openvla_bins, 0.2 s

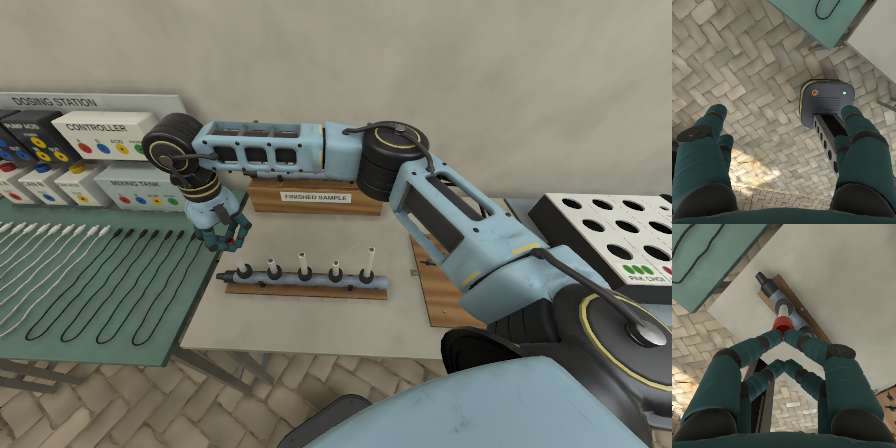R -226 36 489, -1 68 73, 67 -54 51, 0, tips 18 -8 130, 19 8 130, -19 6 129, -19 -6 129. L -462 235 216, 0 68 73, 87 -36 34, 112, tips 19 66 131, 19 -66 131, -19 -66 131, -19 66 131. Base. Head -29 47. Camera 1387, 0 -68 -73

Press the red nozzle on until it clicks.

128 130 131 128 128 128 0 128 128 128 128 128 128 128 128 128 128 128 128 128 128 128 128 128 128 255 128 128 128 128 128 128 128 128 128 128 128 128 128 128 128 128 128
